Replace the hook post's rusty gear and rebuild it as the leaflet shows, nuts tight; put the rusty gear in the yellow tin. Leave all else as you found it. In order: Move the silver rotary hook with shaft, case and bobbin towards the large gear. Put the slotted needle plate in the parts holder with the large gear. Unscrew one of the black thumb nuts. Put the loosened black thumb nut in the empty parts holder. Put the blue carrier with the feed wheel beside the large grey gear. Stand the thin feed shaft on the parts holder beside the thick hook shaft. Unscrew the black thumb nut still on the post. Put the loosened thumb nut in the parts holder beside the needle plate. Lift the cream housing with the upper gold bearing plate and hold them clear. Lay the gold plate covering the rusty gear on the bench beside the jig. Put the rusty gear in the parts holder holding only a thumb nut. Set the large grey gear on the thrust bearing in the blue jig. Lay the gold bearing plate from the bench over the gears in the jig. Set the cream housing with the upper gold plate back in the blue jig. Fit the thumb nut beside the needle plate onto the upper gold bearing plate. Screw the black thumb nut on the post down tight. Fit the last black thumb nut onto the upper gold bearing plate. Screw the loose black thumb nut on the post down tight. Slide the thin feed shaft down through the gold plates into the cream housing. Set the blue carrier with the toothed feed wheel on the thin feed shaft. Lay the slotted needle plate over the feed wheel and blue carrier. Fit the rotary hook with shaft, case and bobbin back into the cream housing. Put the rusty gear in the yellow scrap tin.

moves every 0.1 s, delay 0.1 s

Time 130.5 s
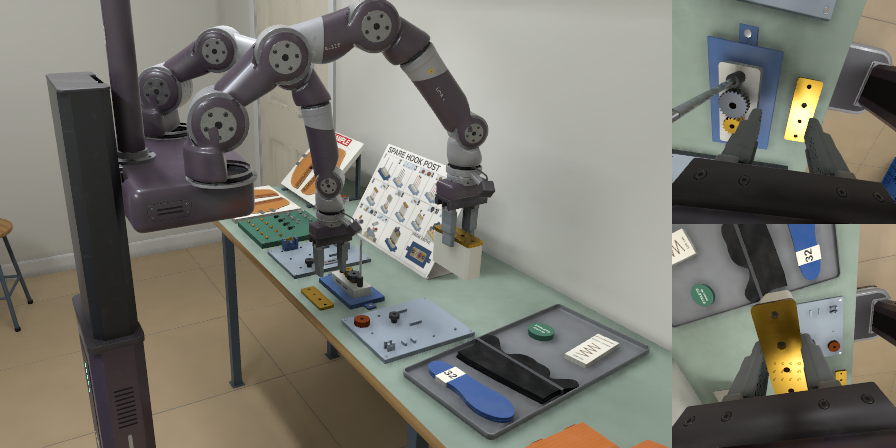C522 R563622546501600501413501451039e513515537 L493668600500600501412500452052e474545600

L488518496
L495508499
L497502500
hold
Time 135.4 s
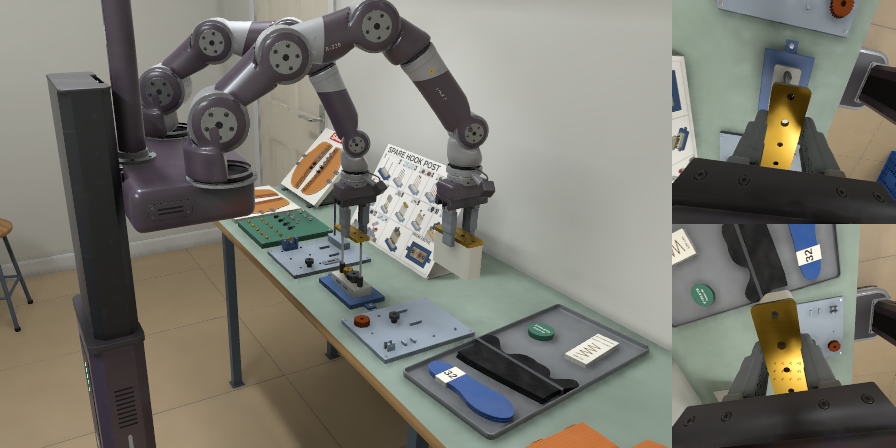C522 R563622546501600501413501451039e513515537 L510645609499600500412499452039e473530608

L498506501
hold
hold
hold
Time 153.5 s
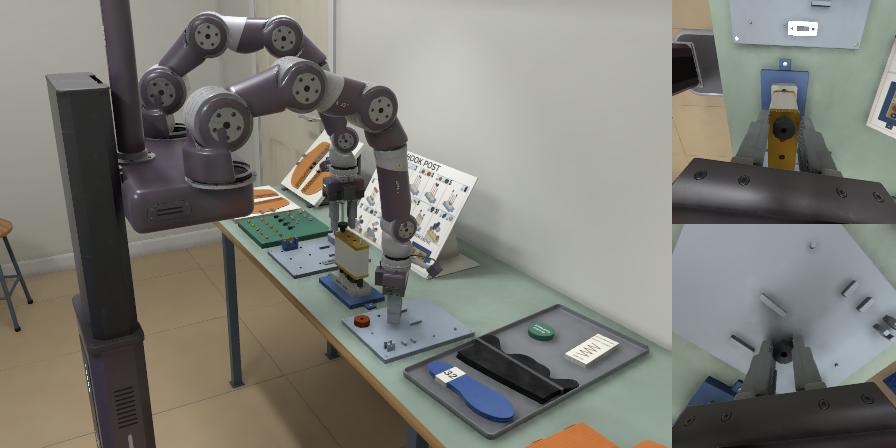C522 R535679567501600501480501402023e515555558 L503644621499600500594501535035e469527616

L494500483
L493499485
L486499488
L481499492
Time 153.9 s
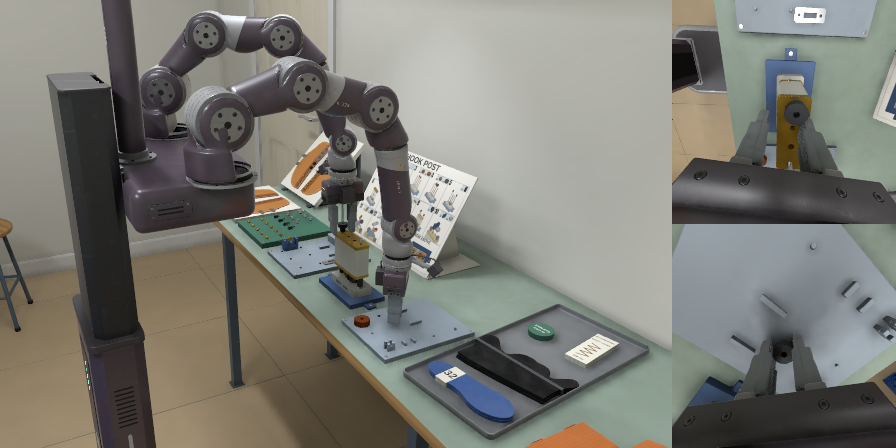C522 R535679567500600501480501402023e516555558 L502644615500600500594500535036e468526612

L479499500
L483499507
L486499514
L492499519
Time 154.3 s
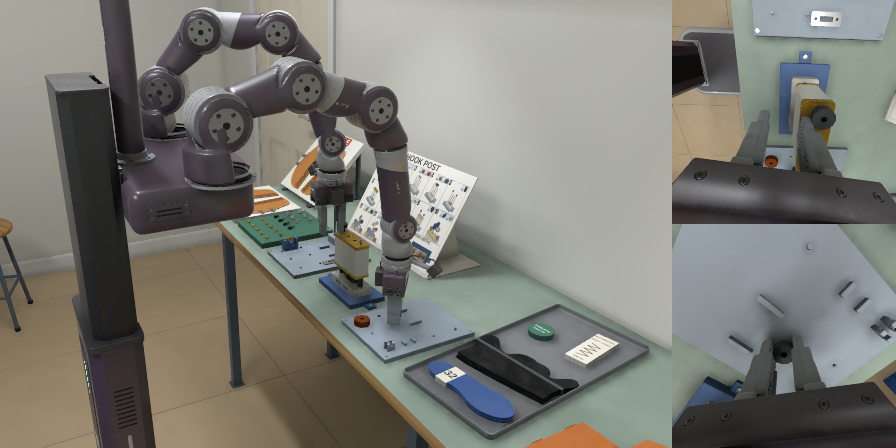C522 R534679567501600501480501402022e515555558 L495644615499600500594501535035e466524613

L494500519
L495500517
L499500516
L505499515
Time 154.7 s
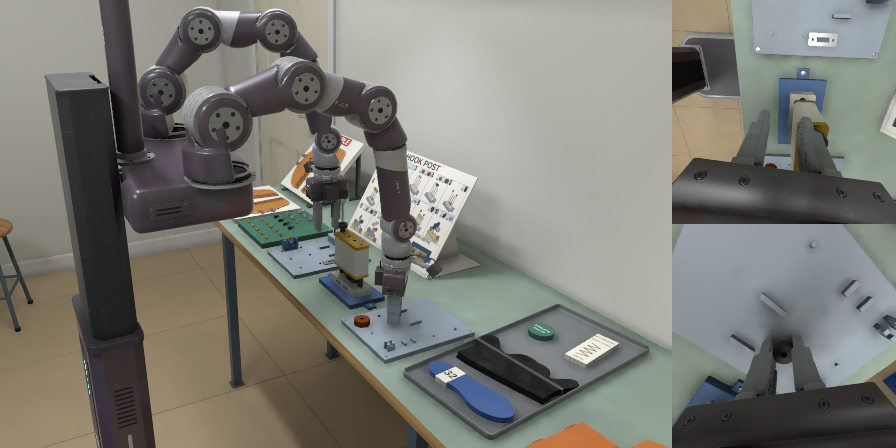C522 R534679567501600501481501402022e516555558 L493644622499600499594501535034e465524618

L511500513
L516500509
L517500501
L514499494
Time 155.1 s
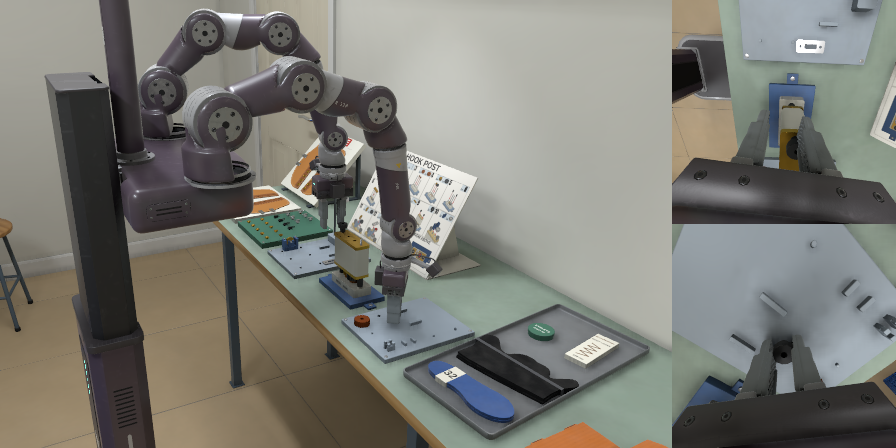C522 R535679568501600501480501402022e516555558 L498645626498600500594502535035e467526620

L511499487
L506499482
L504499482
L503499484
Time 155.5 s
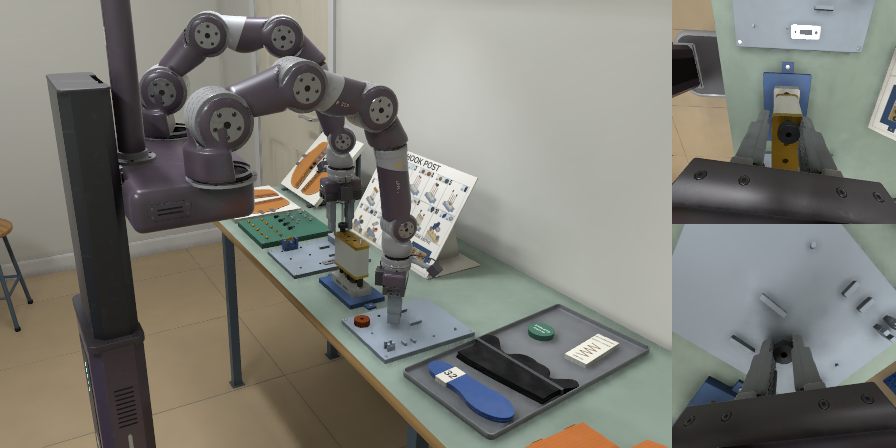C522 R535679567501600501481501402022e516555558 L503644620499600500594501535036e468527615

L498499485
L493499485
L487499488
L481500492
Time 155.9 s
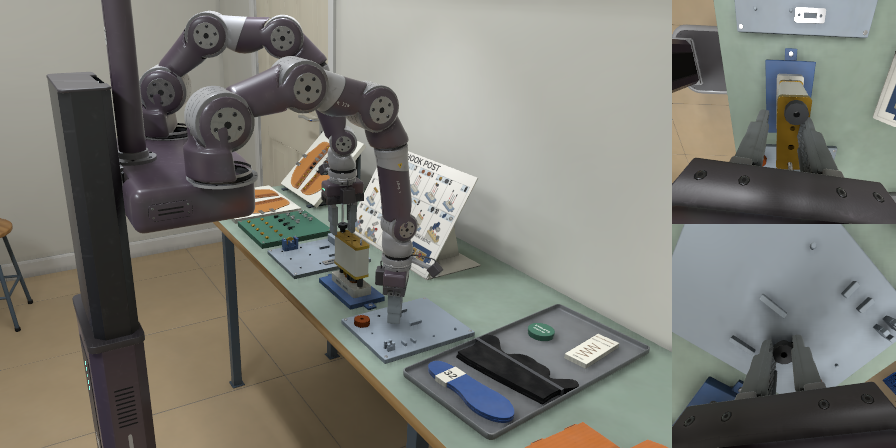C522 R535679567500600501480501402022e516555558 L502644615500600500594500535036e468526612

L479500500
L483499507
L486499514
L492499518
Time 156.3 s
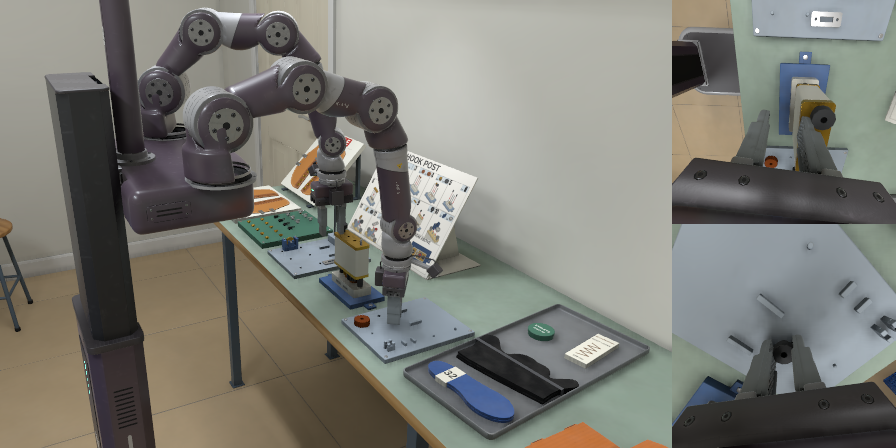C522 R534679567501600501480501402022e515555558 L495645615499600500594501535035e466525613

L494500519
L495500517
L500500516
L505500515
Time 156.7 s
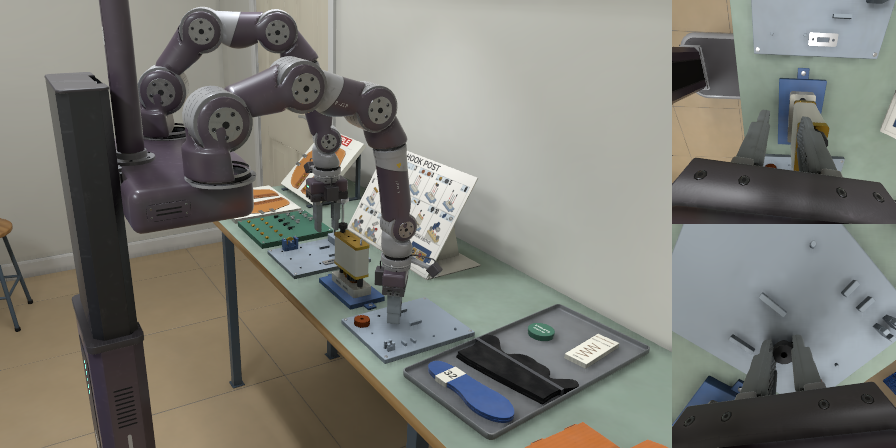C522 R534679567501600501481501402022e515555558 L493645622499600499594502535034e466524617

L511500513
L516500508
L517500501
L514499494
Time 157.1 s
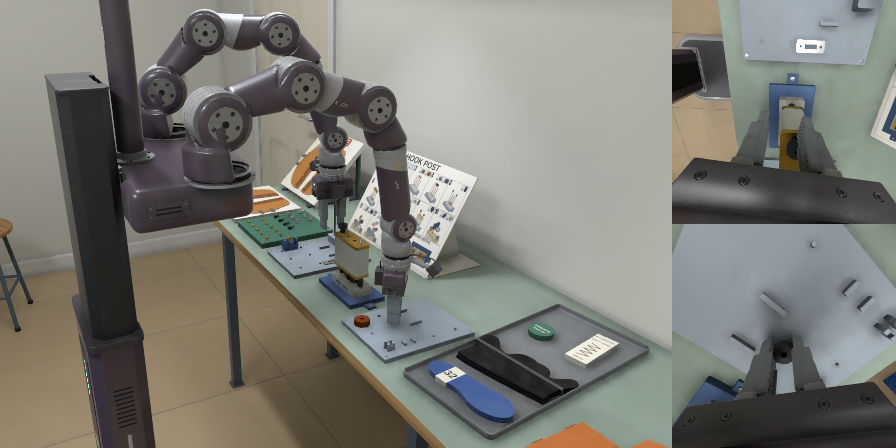C522 R535679568501600501480501402022e516555558 L498645626498600500594502535035e467526619

L511499487
L506499484
L505499489
L505499497500497500500
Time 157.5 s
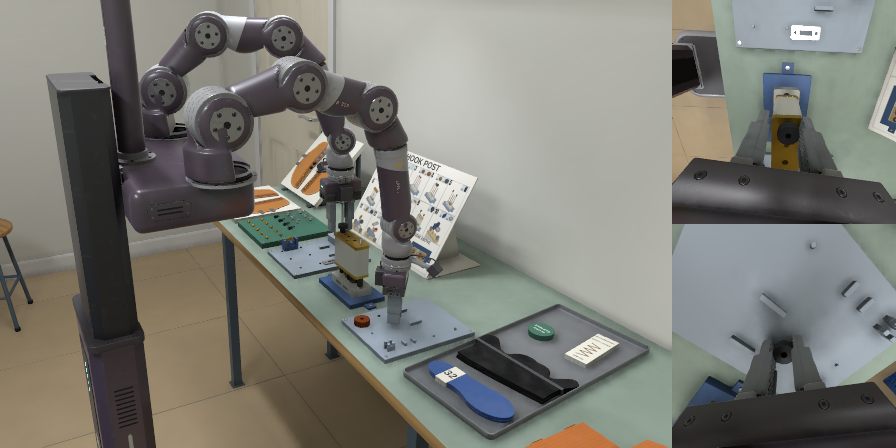C522 R535679567501600501480501402022e516555558 L502645621499600500594501535035e469527616

L504499501500477500500
L501499502500456500500
L499499501500444499500
L498499500500443499500
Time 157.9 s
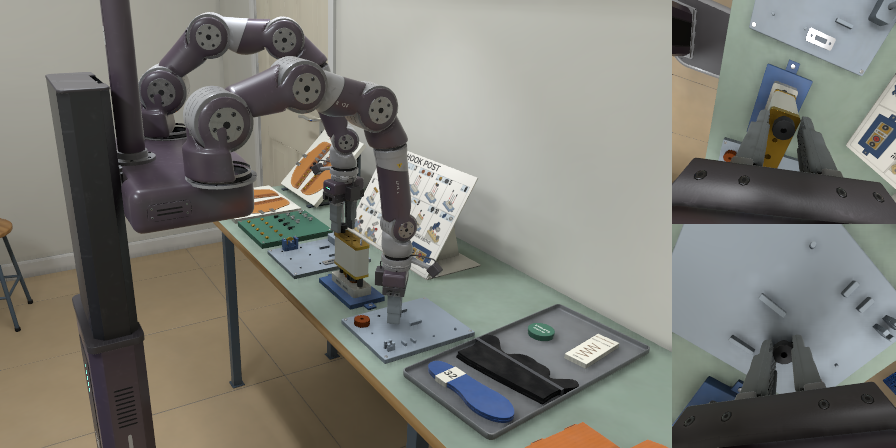C522 R535679567501600501480501402022e516555558 L504645622499600500564500577035e469528616

L498499499500442500500
L499499500500442500500
L499499500500442500500
L499500500500443500500
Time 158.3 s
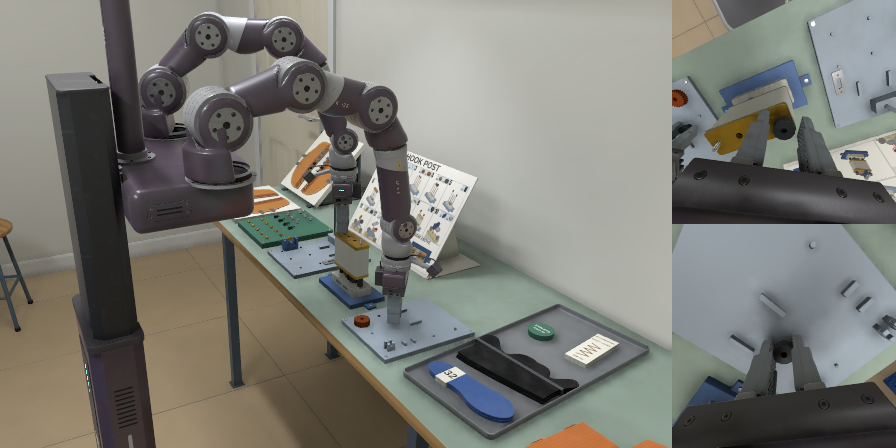C522 R535679567501600501480501402022e516555558 L503645622499600500485499599035e469528616

L499499500500443500500
L499499500500442500500
L499499500500442500500
L499500500500442499500
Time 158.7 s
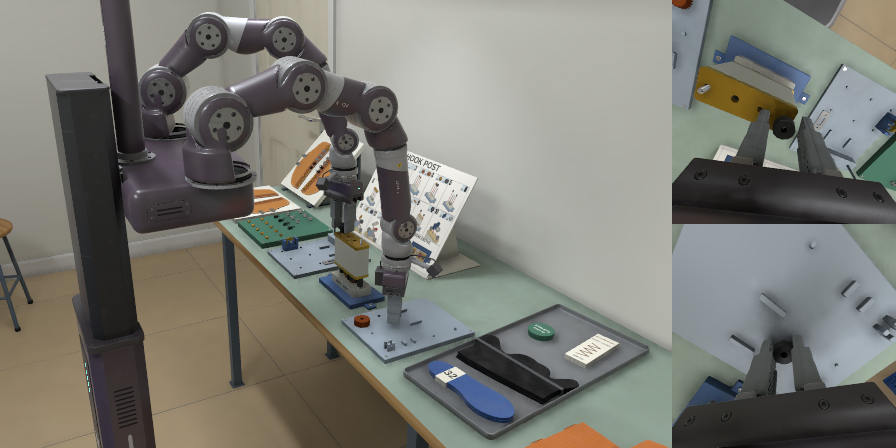C522 R535679567501600501480501402022e516555558 L503645622499600500417499556035e469528616

L499499500500442499500
L498499500500443500500
L498499500500443500500
L499499500500442500500
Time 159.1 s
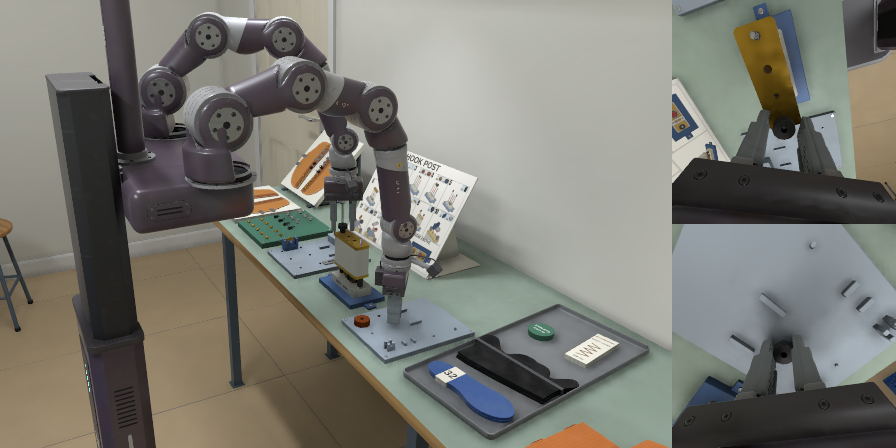C522 R535679567501600501480501402022e515555558 L503645622499600500403499476035e469528616

L499499500500442500500
L499499500500442500500
L499499500500442499500
L499499500500447499500
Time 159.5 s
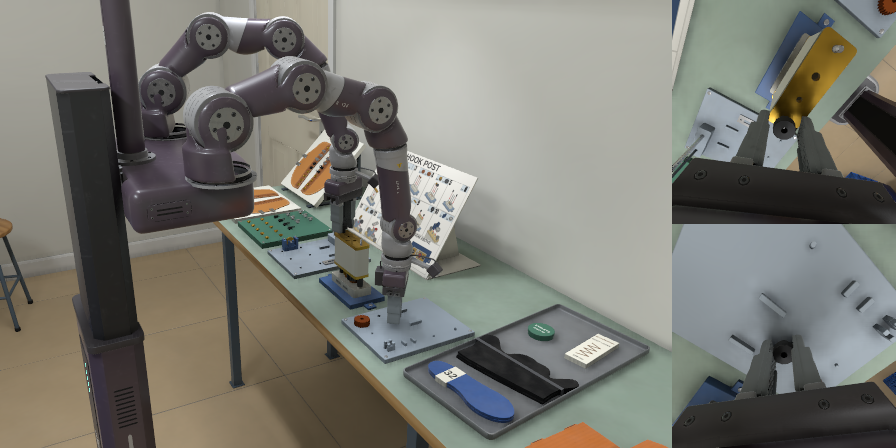C522 R535679567501600501480501402022e516555558 L504645622499600500454500411035e469528617

L498499500500467500500
L499499500500487500500
hold
L499500500500500500465
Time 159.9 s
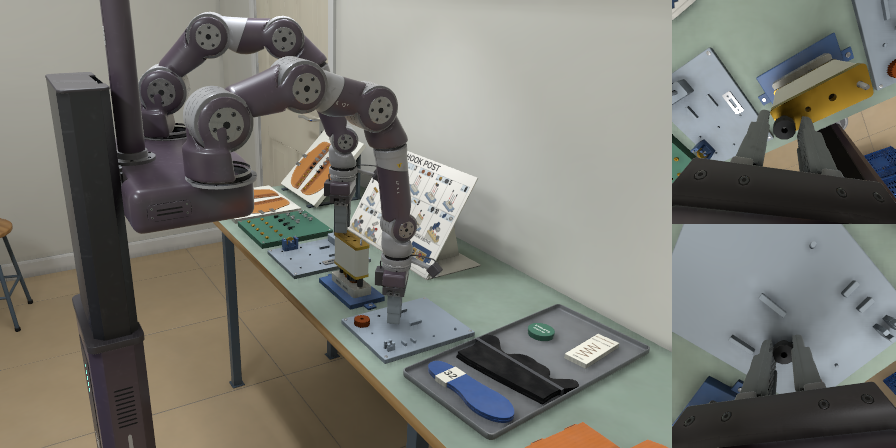C522 R535679567501600501480501402022e516555558 L504645622499600500482500402035e469528617

hold
hold
hold
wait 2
L499499500500521500500
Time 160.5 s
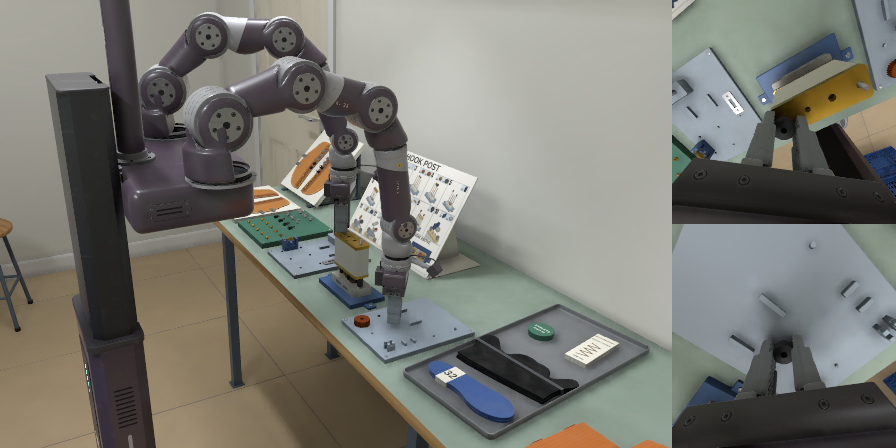C522 R535679567501600501480501402022e516555558 L504645622499600500482500402024e469528617

L499499500500543500500
L499499500500553500500
L499499500500552500500
L499499500500552500500
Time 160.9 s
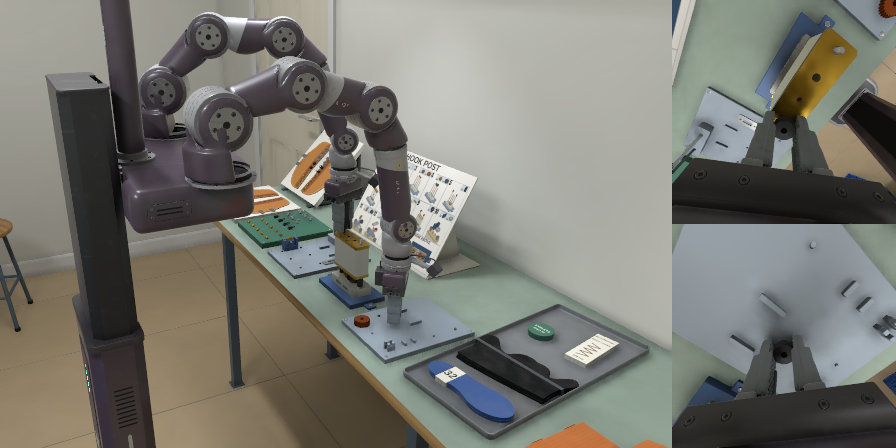C522 R535679567501600501480501402022e515555558 L503645622499600500424499435024e469528616

L499499500500552500500
L499499500500553500500
L499499500500553500500
L499499500500552500500
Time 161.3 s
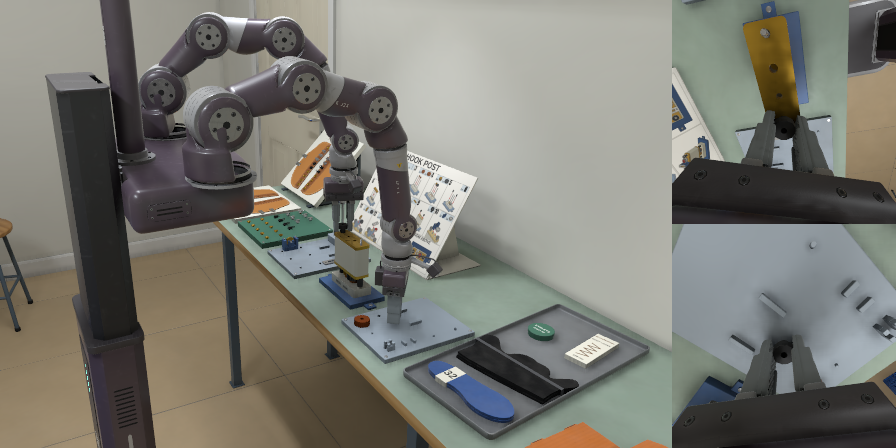C522 R535679567501600501480501402022e515555558 L503645622499600500400499506024e469528616

L499499500500552500500
L499499500500553500500
L499499500500553500500
L499499500500553500500
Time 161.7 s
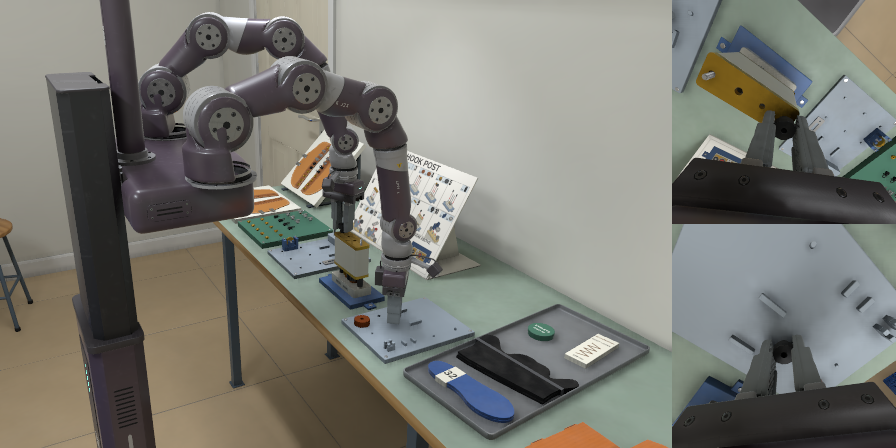C522 R535679567501600501480501402022e515555558 L503645622499600500431499572024e469528616

L499499500500554500500
L499499500499553500500
L499499500499553500500
L499499500500552500500
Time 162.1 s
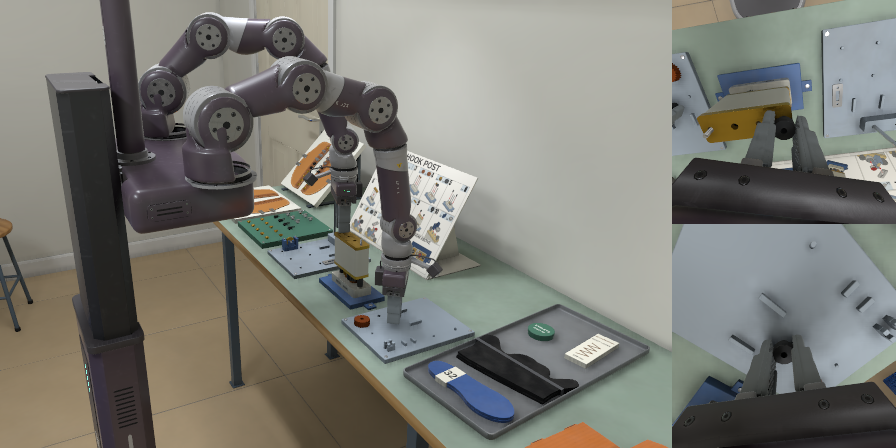C522 R535679567501600501480501402022e516555558 L503645622499600500501500600024e469528616

L499499500500553500500
L499499500500553500500
L498499500500555500500
L498499501500554499500
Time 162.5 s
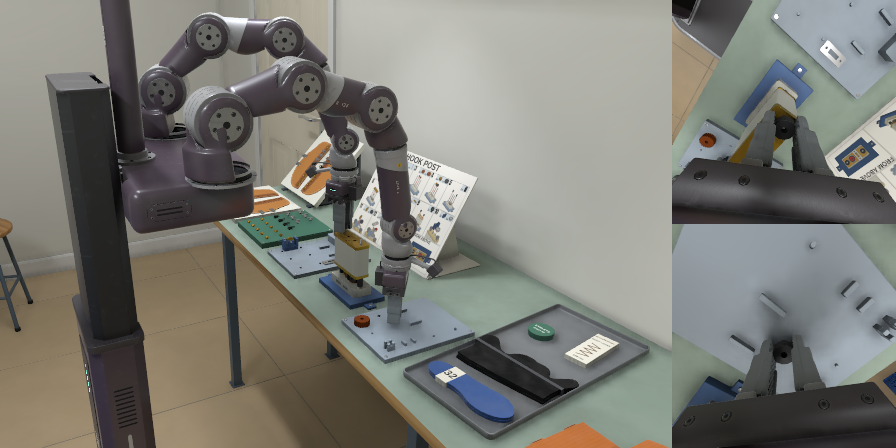C522 R535679567501600501480501402022e516555558 L504645622499600500569501572023e469528616

L499499501500554500500
L499499500500554500500
L499499500500551500500
L499499500500534500500
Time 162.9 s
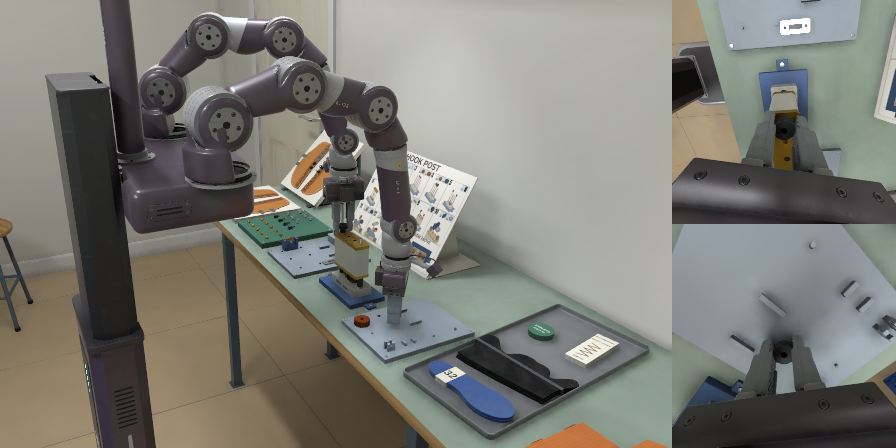C522 R535679567501600501480501402022e516555558 L503645622499600500600501506024e469528616

hold
hold
hold
L499499500500522500500
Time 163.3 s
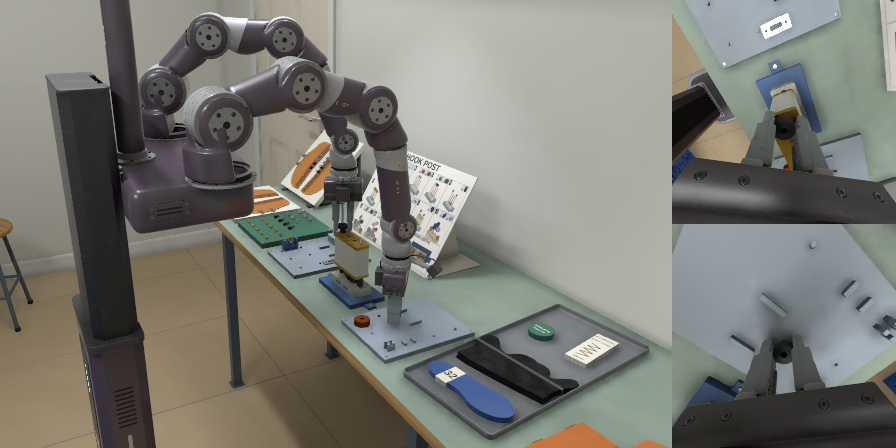C522 R535679567501600501480501402022e516555558 L503645622499600500600501494024e469528616

L499499500500544500500
L499499500500554500500
L499499500499551499500
L499499500499534500500
